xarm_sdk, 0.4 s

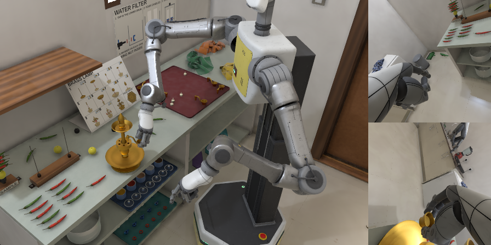R 584 67 163, 40 1 -92, -5 100 -1, 25, tips 15 31 133, 26 72 135, 8 74 135, -11 47 60. L 426 497 232, -5 2 -100, -98 -18 4, 0, tips 27 -85 102, 31 -119 131, 6 -43 70, -11 -41 64. Base. Camera 601 1301 1189, -14 -79 -60, -99 16 2
right.set_servo_cartesian([584.0, 67.5, 163.3, -179.6, 23.4, -177.0])
right.set_gripper_position(206)
right.move_thumb(15.5, 31.4, 133.1)
right.move_index(26.5, 71.7, 134.7)
right.move_middle(7.7, 73.8, 134.7)
right.move_ring(-10.8, 46.9, 60.1)
left.set_servo_cartesian([425.9, 497.3, 231.6, 177.6, 1.8, -80.0])
left.set_gripper_position(0)
left.move_thumb(27.2, -85.2, 101.9)
left.move_index(31.4, -118.5, 131.4)
left.move_middle(5.6, -43.3, 70.2)
left.move_ring(-10.6, -40.7, 63.8)
base.move(0.0, 0.0, 0.0)

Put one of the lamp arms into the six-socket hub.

right.set_servo_cartesian([584.8, 65.1, 162.3, -179.6, 23.5, -177.0])
right.set_gripper_position(84)
right.move_thumb(15.5, 63.3, 120.1)
right.move_index(23.4, 56.5, 129.9)
right.move_middle(6.6, 57.5, 127.9)
right.move_ring(-10.8, 46.3, 60.4)
left.set_servo_cartesian([426.0, 496.7, 231.9, 177.6, 1.8, -80.0])
left.move_thumb(26.9, -84.7, 102.7)
left.move_index(31.2, -117.9, 131.4)
left.move_middle(6.3, -43.0, 68.8)
left.move_ring(-10.6, -40.6, 64.5)
base.move(0.1, 0.0, 0.0)
